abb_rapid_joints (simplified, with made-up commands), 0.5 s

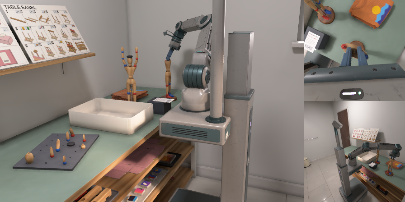R joints -87 -49 -122 69 -15 75 -76, 415 -497 293, 38 23 -90, 51 -86 0, 15. Torso joints 482. Base. Camera -361 1367 564, 42 -86 -27, -90 -43 -3
MoveAbsJ [-87.3,-49.4,-122.2,68.5,-14.9,74.5,-75.6], v10, fine, tool0;
g_MoveTo 14.8;
Set_torso [481.8];
Set_base [0.0,0.0,0.0];

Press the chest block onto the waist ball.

MoveAbsJ [-87.5,-49.3,-122.1,67.6,-14.9,75.6,-75.5], v20, fine, tool0;
g_MoveTo 11.8;
